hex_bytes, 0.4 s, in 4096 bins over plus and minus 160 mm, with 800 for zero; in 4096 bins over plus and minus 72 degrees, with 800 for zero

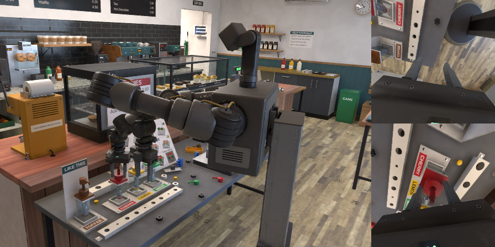R -306 696 1388, 0 100 1, -100 0 3, 49. L -152 582 1158, 0 100 0, 82 0 -57, 53. Base. Camera 856, 1 29 96, 100 -3 0

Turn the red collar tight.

7FF8048047FC80169A8D3800800800800800800843800800800
